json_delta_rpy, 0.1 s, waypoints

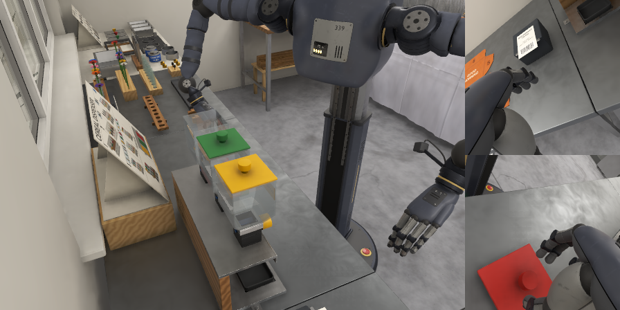R 213 -433 66, 0 0 -100, -2 100 0, 53, tips 15 13 124, 23 80 125, 6 80 125, -10 40 66, -21 39 59. L 430 399 165, 0 0 -100, -94 34 0, 96, tips 15 23 117, 22 -117 118, 4 -118 118, -12 -118 115, -28 -115 95. Base. Camera 1150 464 819, -63 -54 -56, -62 78 -5

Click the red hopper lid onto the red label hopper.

{"right": {"position": {"x": 1.4, "y": 0.4, "z": -28.1}, "rotation": {"roll": 0.1, "pitch": 0.0, "yaw": -0.2}, "grip": 0.43, "thumb": {"thumb_x": 0.1, "thumb_y": 6.5, "thumb_z": 0.0}, "index": {"index_x": 0.0, "index_y": -6.0, "index_z": 0.0}, "middle": {"middle_x": 0.0, "middle_y": -6.0, "middle_z": 0.0}, "ring": {"ring_x": -0.1, "ring_y": -0.9, "ring_z": -0.3}, "little": {"little_x": -0.7, "little_y": -0.3, "little_z": 0.0}}, "left": {"position": {"x": 0.3, "y": -0.1, "z": 0.4}, "rotation": {"roll": 0.0, "pitch": 0.2, "yaw": -0.7}, "thumb": {"thumb_x": 1.0, "thumb_y": 0.5, "thumb_z": -0.9}, "ring": {"ring_x": -0.9, "ring_y": -0.1, "ring_z": 0.0}, "little": {"little_x": 0.0, "little_y": 0.0, "little_z": 0.1}}, "base": {"forward": 0.2, "left": 0.0, "turn_left": 0.0}}
